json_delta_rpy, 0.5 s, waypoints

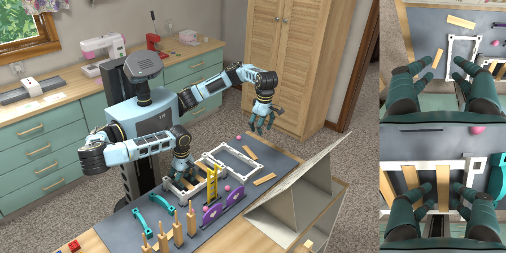R 384 -62 67, 1 2 -100, -2 -100 -2, 36, tips 19 -28 131, 19 25 131, -19 25 131, -19 -25 131. L 485 287 201, 0 0 -100, 2 -100 0, 39, tips 19 28 131, 19 -27 131, -19 -27 131, -19 27 131. Base. Camera 1069 -591 923, -63 53 -57, 66 75 -4

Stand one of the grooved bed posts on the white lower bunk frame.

{"right": {"position": {"x": 50.9, "y": -28.9, "z": 131.3}, "rotation": {"roll": -0.5, "pitch": 0.2, "yaw": -25.0}, "grip": 0.42, "thumb": {"thumb_x": 0.0, "thumb_y": -4.4, "thumb_z": 0.1}, "index": {"index_x": 0.0, "index_y": 7.9, "index_z": 0.4}, "middle": {"middle_x": 0.0, "middle_y": 7.3, "middle_z": 0.4}, "ring": {"ring_x": 0.0, "ring_y": -7.7, "ring_z": 0.4}}, "left": {"position": {"x": -0.2, "y": 9.7, "z": 0.1}, "rotation": {"roll": 0.2, "pitch": 0.1, "yaw": 0.3}, "thumb": {"thumb_x": 0.0, "thumb_y": -0.2, "thumb_z": -0.7}, "index": {"index_x": 0.0, "index_y": -0.8, "index_z": 0.2}, "middle": {"middle_x": 0.0, "middle_y": -0.8, "middle_z": 0.3}}, "base": {"forward": 0.2, "left": 0.0, "turn_left": 0.0}}
